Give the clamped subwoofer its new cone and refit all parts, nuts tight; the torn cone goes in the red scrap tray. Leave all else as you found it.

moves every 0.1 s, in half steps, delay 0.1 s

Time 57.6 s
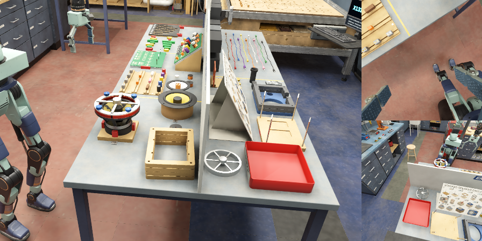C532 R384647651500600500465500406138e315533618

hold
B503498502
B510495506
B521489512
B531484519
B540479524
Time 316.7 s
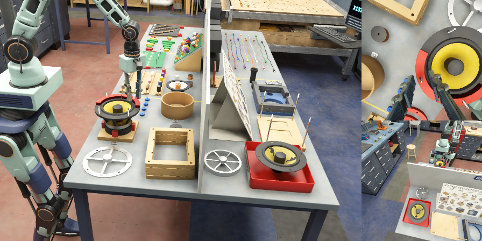C532 R456668571500600500425500434034e390538572

R490466525498492500500
R482480552498484500500
R472492579500476500500
R463498598500470500500
R459502609500468500500
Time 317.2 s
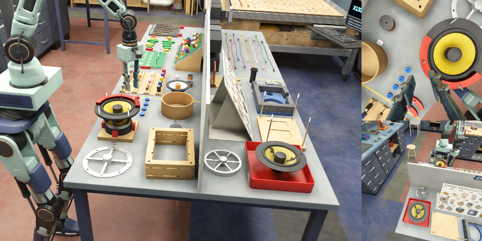C532 R452661582500600500433500426034e383535574

R458508614500466502500
R461522609500466502500
R465546599500466500500
R470570584502466500500
R477594566502466501500
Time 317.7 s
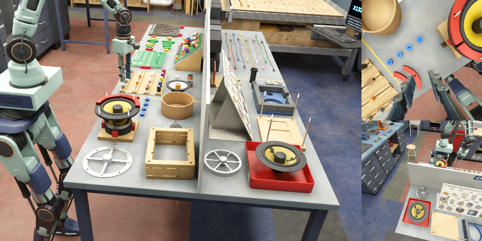C532 R441666612500600499460499409034e383536583

R488602542502468500500
R494598524502472500500
R496578509502478500500
R499556502502484500500
R500532500500490500500
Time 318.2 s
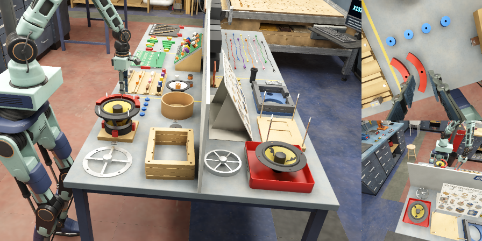C532 R437691623500600500487500401034e398547594

hold
R500502500
hold
hold
R500512500
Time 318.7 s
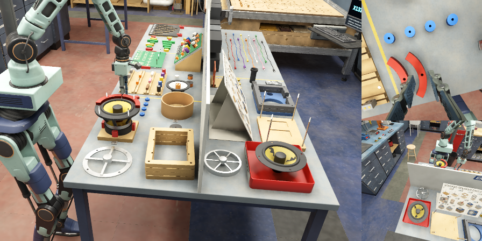C532 R437696623500600500491499400034e400550595

R498524500
R500528500
R500526498
R500516500
hold
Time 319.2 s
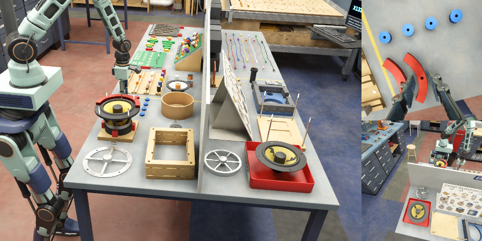C532 R437702623499600500491500400034e403553597

hold
hold
R500500500500500500481
hold
hold
hold
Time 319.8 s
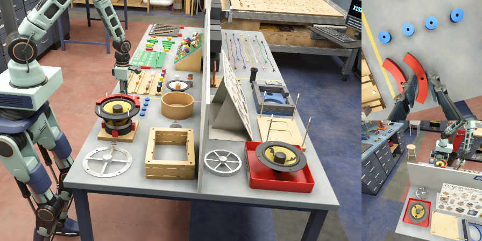C532 R437702623500600500491500400022e404553598

hold
hold
R500490500500500500492
R500476500
R500452498500496500500
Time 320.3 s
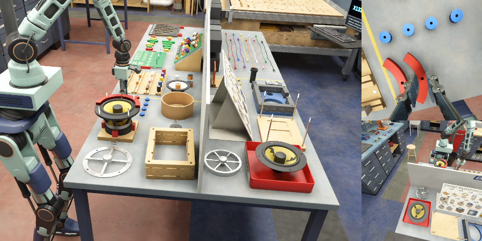C532 R437700623500600500491500400021e403553597

R499426496500488500500
R500404490500482500500
R501388481500476500500
R505384464500474500500
R510390442500474500500
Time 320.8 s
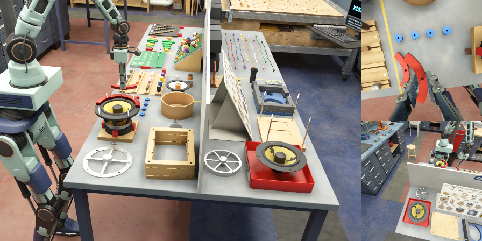C532 R437676620501600500507500400021e391541587

R517414419499474502500
R522444398499472502500
R526472382500472500500
R526490374500474500500
R524498374498474500500
